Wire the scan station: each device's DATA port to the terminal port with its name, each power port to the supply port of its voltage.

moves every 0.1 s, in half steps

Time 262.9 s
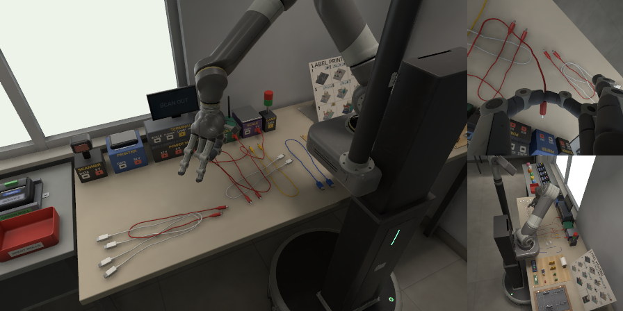C539 R475657438493599488445486417000t500488658i530597676m500508660r470608671e553532483

R422502432500514502500
R422502432500514502500e434538464
R423504434500514502500e436544464
R420512447500516502500e439546459
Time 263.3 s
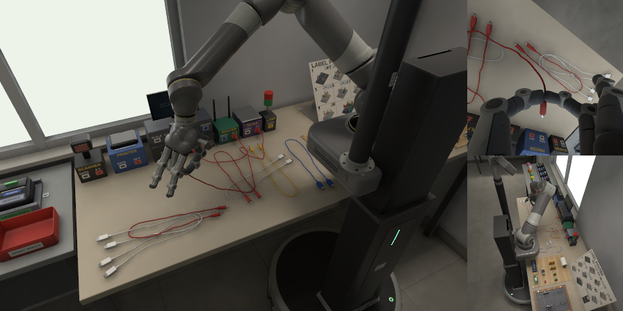C539 R457658424492599489437487424000t500488658i530597676m500508660r470608671e537541475

R418520464499518502500e444550462
R429534512499518502500
R448544559500518502500
R467546586499516502500
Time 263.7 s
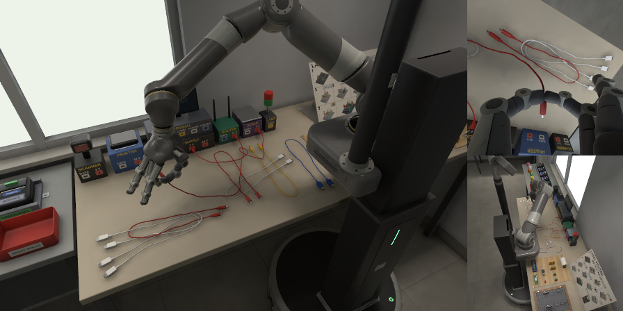C539 R442665425491599491427487433000t500488658i530597676m500508660r470608670e527552471

R478546591499514502500
R483548594500514502500
R483546594500514502500
R483546592500514500500
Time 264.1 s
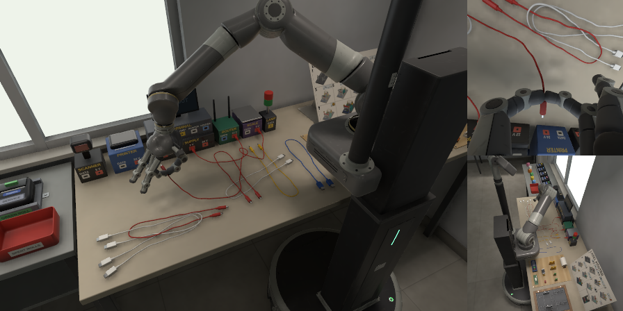C539 R437675445489599491420486442000t500488658i530597676m500508660r470608670e526558479

R483546592500514500500
R485548594500514502500
R484546590500512502500
R484544582500512500500
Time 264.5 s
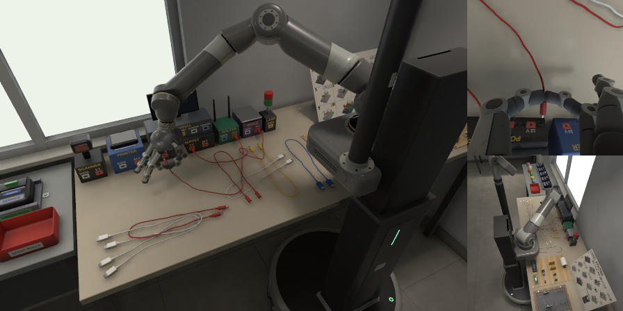C539 R433686466488599492414486450000t500488658i530597676m500508660r470608670e525566487

R483544570500510500500
R486544553500506502500
R488538536502504501500e491538514
R493522516
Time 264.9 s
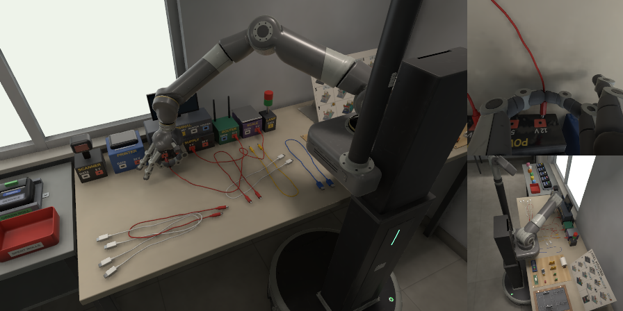C539 R430695478488599493412486455000t500488658i530597676m500508660r470608670e523576491

R499506504
hold
R500498500
hold
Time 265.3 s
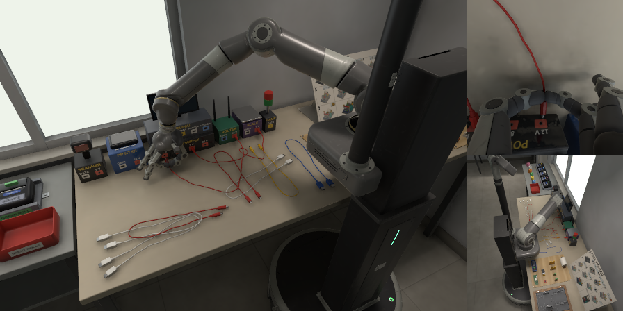C539 R430696479488599494412486455000t500488658i530597676m500508660r470608670e523577491

hold
R500498502
R499498506
R498498509
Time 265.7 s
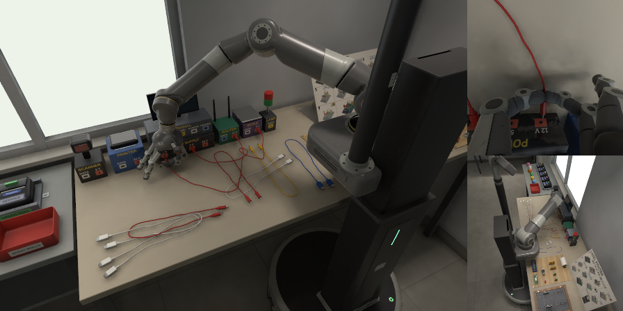C539 R430696479487599494412486455000t500488658i530597676m500508660r470608670e523577492

R498498509
R497498507
R497498507
R500500508
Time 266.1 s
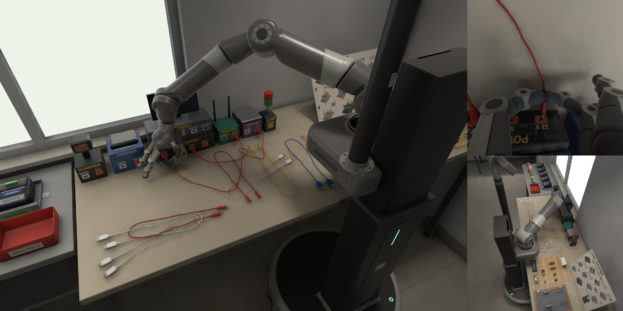C539 R429696481487599494412486455000t500488658i530597676m500508660r470608670e523577492

R500500508
R497502507
R496504507
R496508507
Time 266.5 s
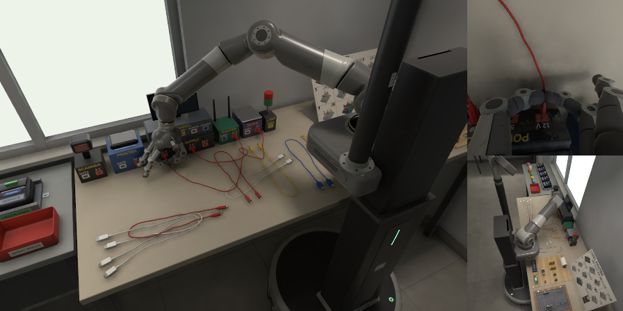C539 R428697483488599494412486456000t500488658i530597676m500508660r470608670e522578493

R497504507
R497498507
R497494507500498502500
R499492504502496501500
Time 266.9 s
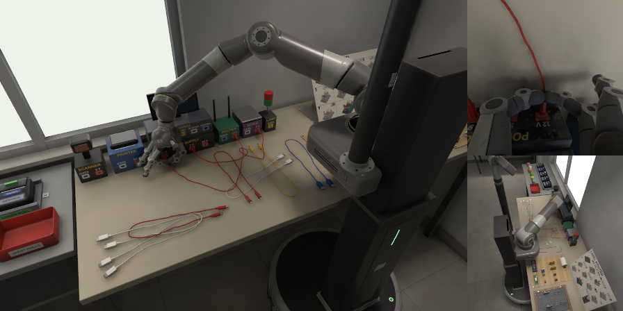C539 R428697484487599494412486454000t500488658i530597676m500508660r470608670e522579493

R499488504504494501500
R497488507505494503500
R496490509503494503500
R497492513
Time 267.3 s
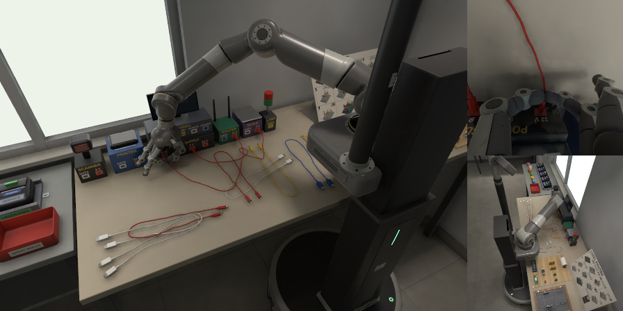C539 R428695484486599495414485450000t500487658i530597676m500507660r470608670e523577493

R495496515
R494498518
R494498520
R493496522
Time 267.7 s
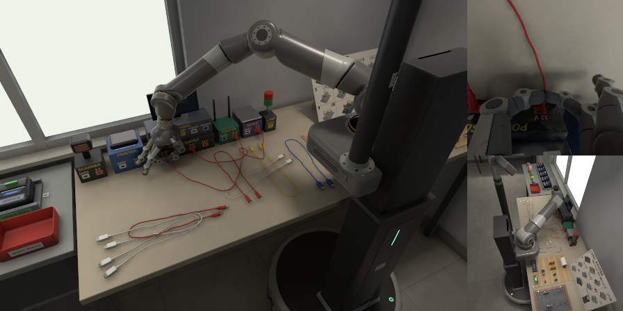C539 R427694485486599495414486450000t500487658i530597676m500508660r470608670e523578493

R493496524
R492496527
R491496531
R491496531
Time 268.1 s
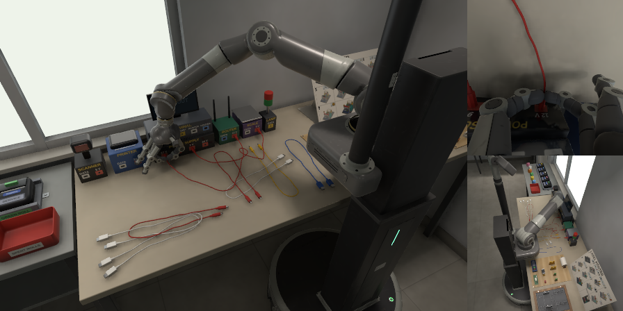C539 R426695487487599494414486450000t500486659i530597676m500508660r470608670e523579493

R492492527
hold
hold
R496496511
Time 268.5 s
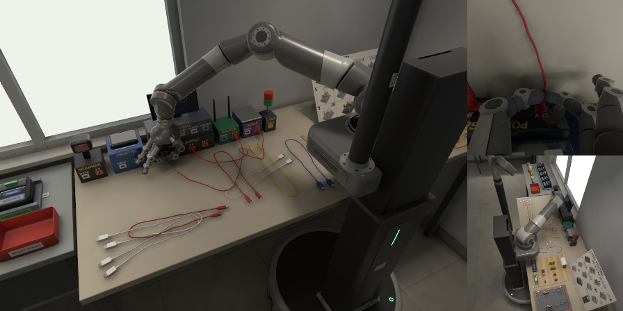C539 R426695487487599494414486451000t500486659i530597676m500508660r470608670e522580493

R500498498t500506496i500499500m500493496
R501498496t500502499m500497499
R501498496t500499500i500501500m500501500
Rt500498500i500501500m500502500
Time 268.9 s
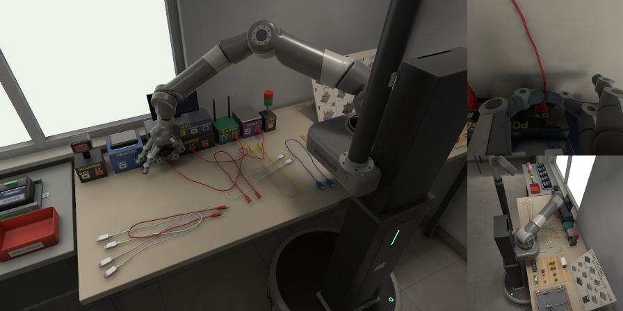C539 R427695486486599496414485451000t500485660i530597676m500508661r470608670e523578493

R499500496t500496500m500504500
Rt500495500m500505500
Rt500494499i500513492m500508500r500508494
Rt500497499i500520487r500507495
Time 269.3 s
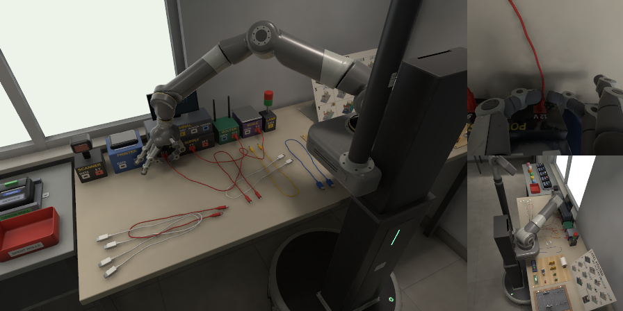C539 R426695486486599496414486450011t500480659i530603673m500515660r470610669e522578493

R502500501t500499499i500520487r500513490
Rt500501499i500515489r500510492
R502494500t500498499i500509493m500503499r500509493
R506472492t500496500i500506495m500505500r500506495
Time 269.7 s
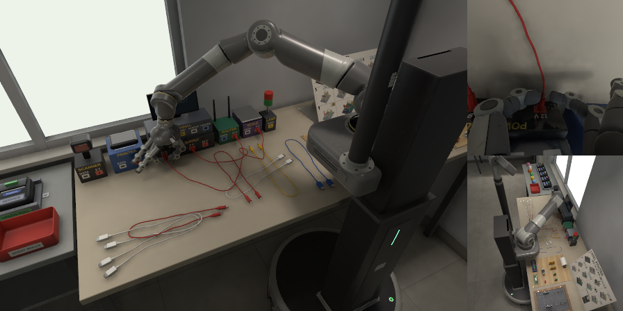C539 R427694485486599496414486450015t500480658i530622659m500518660r470622660e523578493

R518452488502498500500r500504496
R546450504501494498500t500497500i500502498m500503500
R575462523501490496500
R592476540503490493500
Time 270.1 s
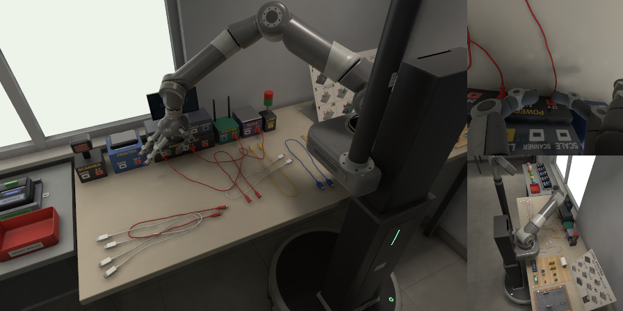C539 R439684488487599497417488445022t500476658i530624657m500522660r470624657e530566495

R599482545502490491500
R601486544502488491500e560454537
R601486546503488493500
R602486548503488493500
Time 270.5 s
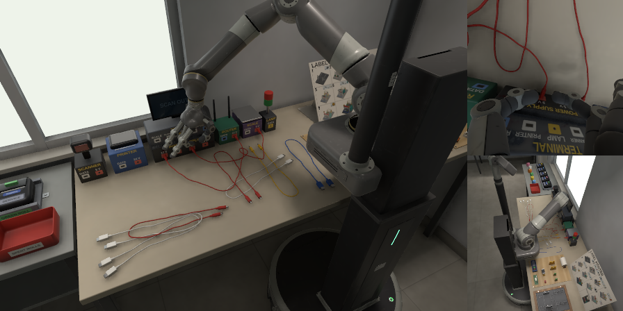C539 R461681498492600498422493438023t500476658i530624657m500522660r470624657e543554502

R601484546502488491500
R599484547502488491500
R600486549500488492500
R602486548502488491500
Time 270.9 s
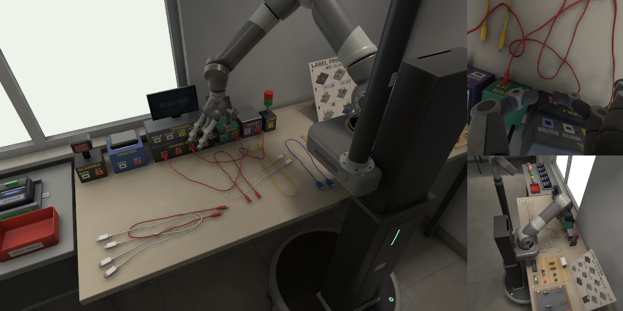C539 R483678508497600499428497431023t500476658i530624657m500522660r470624657e558544506

R592486544503490493500
R555492526501494496500
R519498510
R500500500
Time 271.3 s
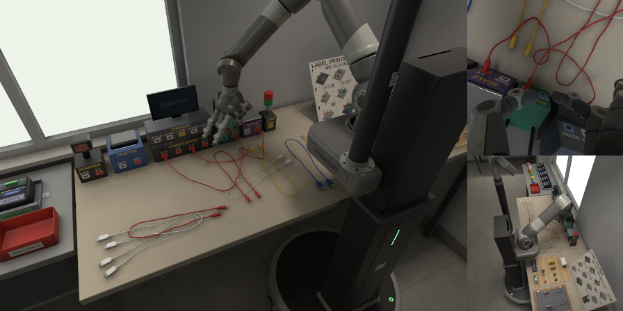C539 R494676512499600500431499428023t500476658i530624657m500522660r470624657e566540507

hold
R500500500
hold
B498500499
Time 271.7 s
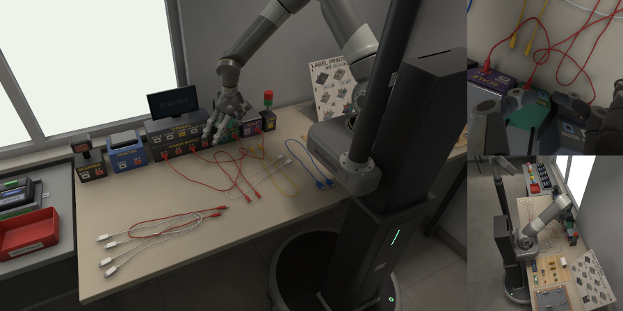C539 R493676512500600500431500428023t500476658i530624657m500522660r470624657e566540506

B495500494
B489500487
B483500478
R502498500 B478501470
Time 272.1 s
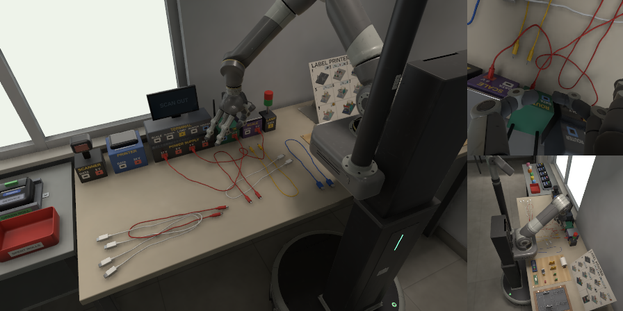C539 R499676511500600500428500431023t500476658i530624657m500522660r470624657e569540504

B473501462
R502500501 B467502458
B462502451
R502498500 B458502446
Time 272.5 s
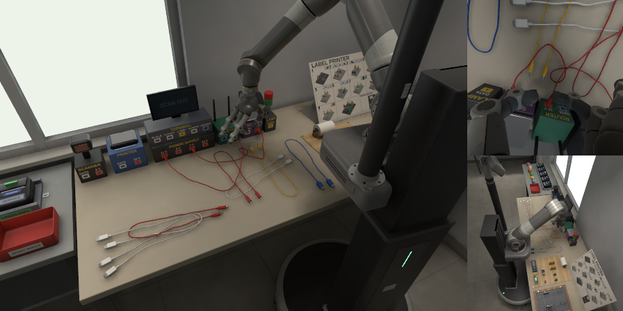C539 R515676511500600500419500441023t500476658i530624657m500522660r470624657e583540495

B454503442
B449504436
B445504433
B442504431
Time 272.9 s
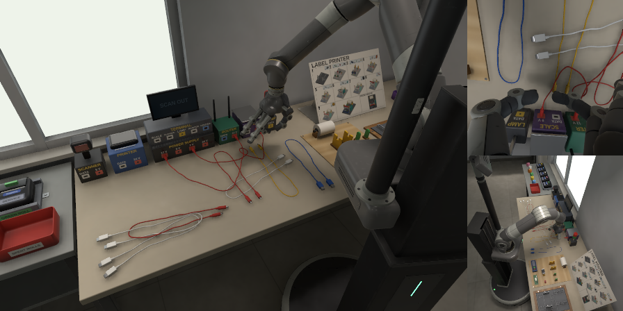C539 R540676506499600500409499458023t500476658i530624657m500522660r470624657e603540478

R500500500 B439505427
B437505423
B435506423
B433506421
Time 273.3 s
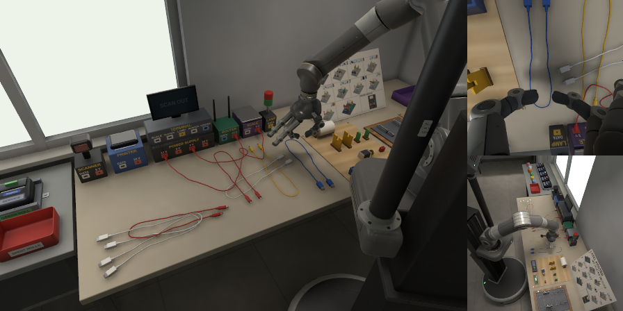C539 R568676494500600500402500481023t500476658i530624657m500522660r470624657e622540451

B432506421
B432506421
B431506420
B432506421
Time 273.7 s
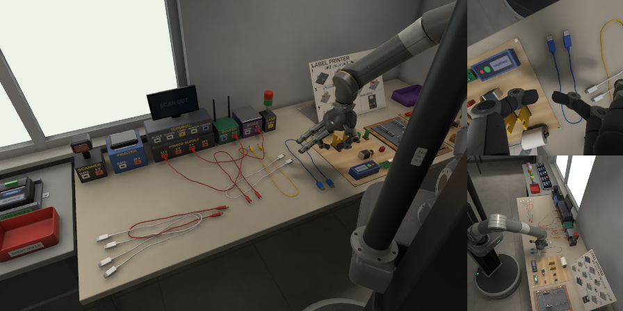C539 R593676473499600500400499507023t500476658i530624657m500522660r470624657e634540418

B433506421
B434506423
B435505425
B438505428
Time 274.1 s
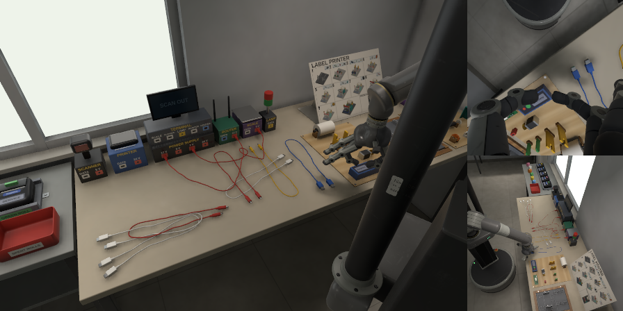C539 R611676448499600500405499531023t500476658i530624657m500522660r470624657e638540384

B440505429
B443505434
B447504439
R498500500 B451504444
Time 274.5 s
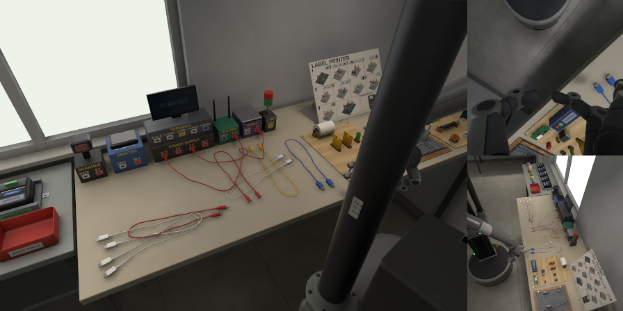C539 R622676423500600501413499550023t500476658i530624657m500522660r470624657e635540355

B455503449
B459503456
R498500500 B463502461
B469502468
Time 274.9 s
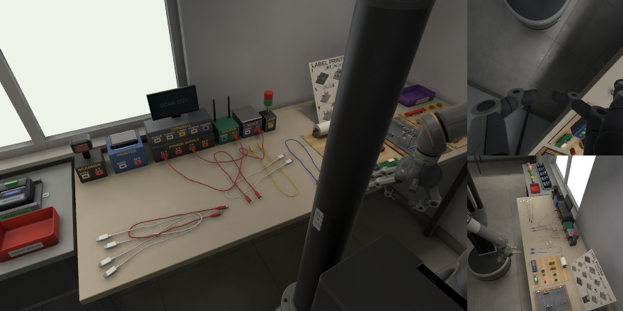C539 R626676404500600501422499563023t500476658i530624657m500522660r470624657e628540334

B474501474
R500500502 B479501481
B485501486
B491501492
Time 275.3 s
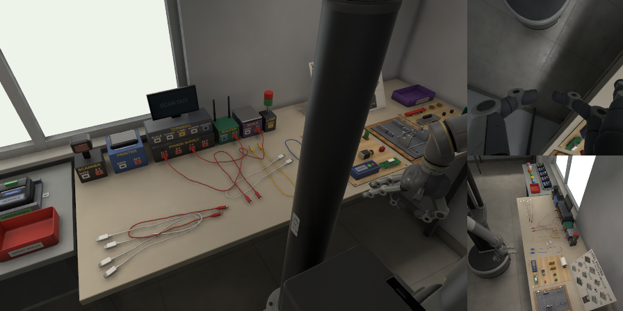C539 R626676396500600501426500568023t500476658i530624657m500522660r470624657e623540324

B496501497
B500501500
B502501503
B503501507
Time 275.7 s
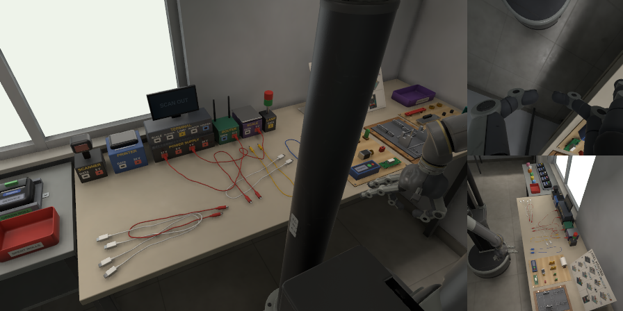C539 R625676397500600500425500567023t500476658i530624657m500522660r470624657e622540324

R500500500 B504501512
B505501517
B506501521
R498500500 B508501525
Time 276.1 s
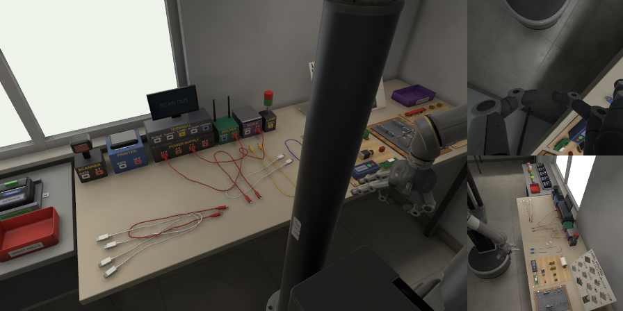C539 R619676403500600500421500562023t500476658i530624657m500522660r470624657e621540329

B509501530
B510501534
B511501538
B512501542
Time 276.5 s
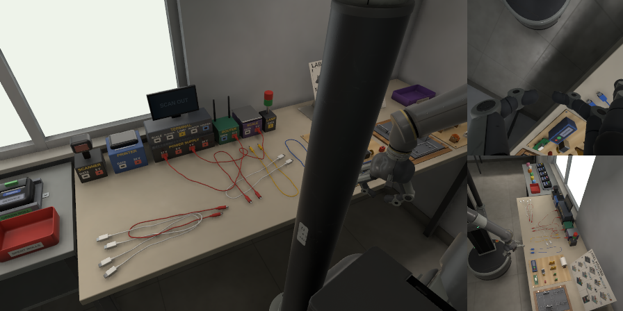C539 R608676412500600500415500552023t500476658i530624657m500522660r470624657e619540339

B513501546
B514501550
R498500500 B515501553
B516502557
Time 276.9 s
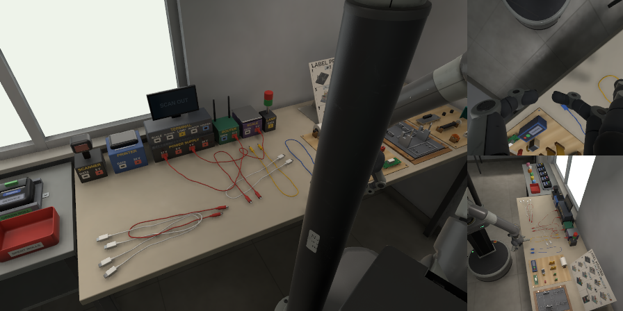C539 R591676423500600500407500537023t500476658i530624657m500522660r470624657e614540353

B516502560
B517502561
B518502563
B519502566
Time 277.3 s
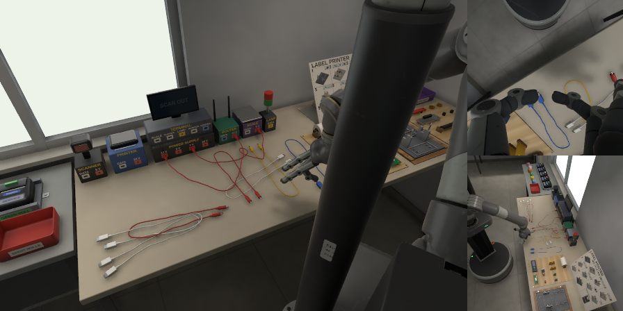C539 R566676433500600500401500517023t500476658i530624657m500522660r470624657e604540368

B519502568
B520502570
B521502572
B521502572
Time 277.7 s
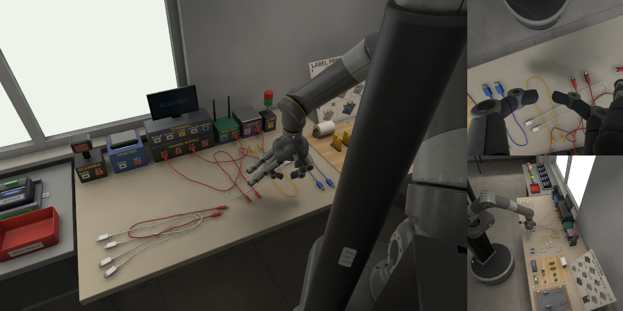C539 R537676437500600500400500493023t500476658i530624657m500522660r470624657e589540383

R500500500 B521502574
B521502575
B522502577
B522502577
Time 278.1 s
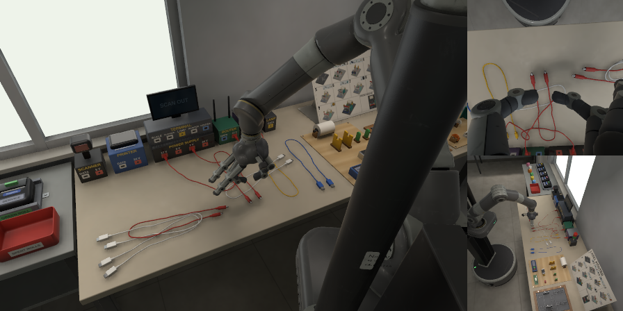C539 R506676434500600500405500468023t500476658i530624657m500522660r470624657e570540395

B522502578
B522502578
B522502578
B522502578
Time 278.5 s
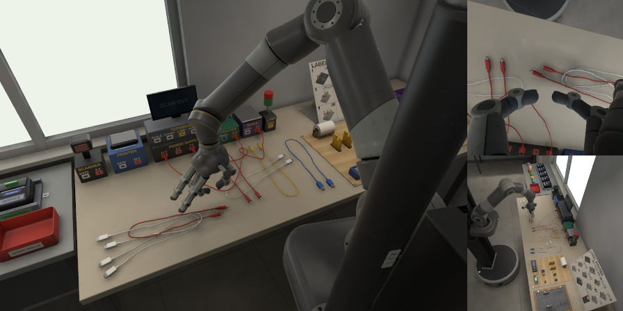C539 R475676423500600500417500444023t500476658i530624657m500522660r470624657e548540401

B522502578
B522502578
B522502577
B522502576
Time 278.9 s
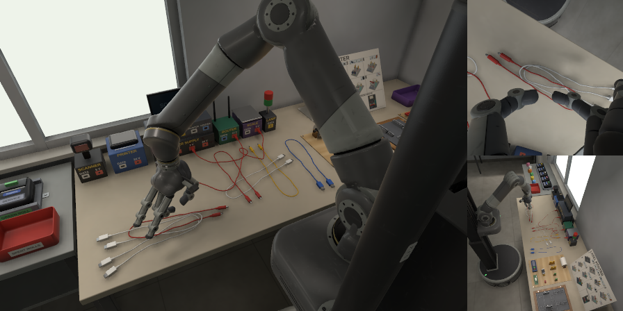C539 R449676404500600500434500425023t500476658i530624657m500522660r470624657e524540402

B521502574
B520502573
B520502572
B520502570
